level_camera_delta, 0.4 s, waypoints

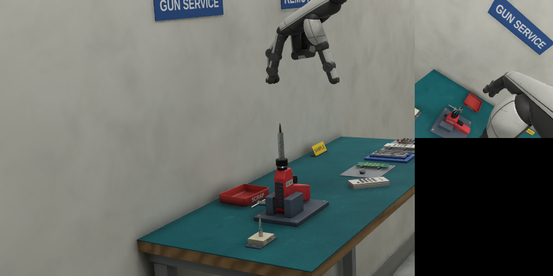R 212 177 1550, 0 100 0, -79 0 62, 136, tips 21 -16 175, 34 148 177, 9 149 178, -14 56 96, -31 55 88. Base. Camera 1305, -1 20 98, 100 7 0

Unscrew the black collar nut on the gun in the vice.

R496513492491511496479t500517502i500486501m500486500r501500498l501500496 B500500500
